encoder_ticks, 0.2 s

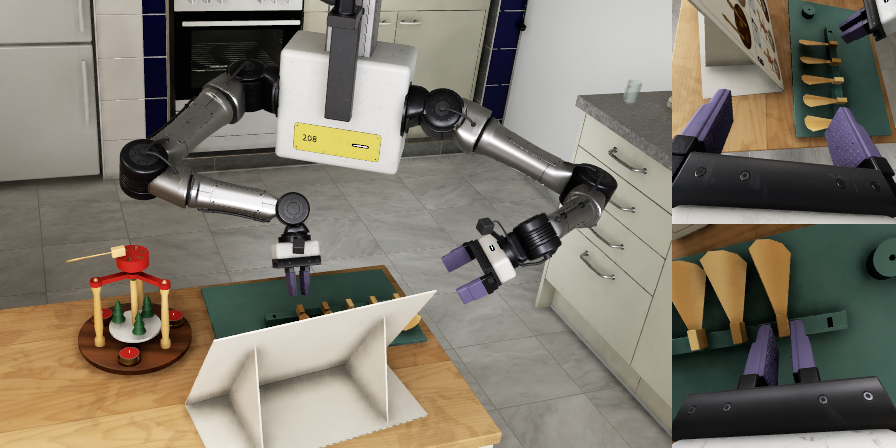R joints 76 25 -102 123 -142 75 79, 432 -1 81, 47 25 -84, 47 -88 0, 16. L joints 36 72 -35 108 120 -57 129, 485 323 212, 27 -79 -55, -93 -35 4, 94. Torso joints 472. Base. Camera 1898 264 1101, -86 -12 -50, -18 98 9
2916,2334,891,3448,430,2898,2949,16,2457,2870,1646,3282,3414,1404,3515,94,472,0,0,2048

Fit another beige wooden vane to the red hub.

2916,2331,890,3448,431,2896,2945,16,2457,2869,1646,3281,3414,1404,3515,94,472,0,0,2048
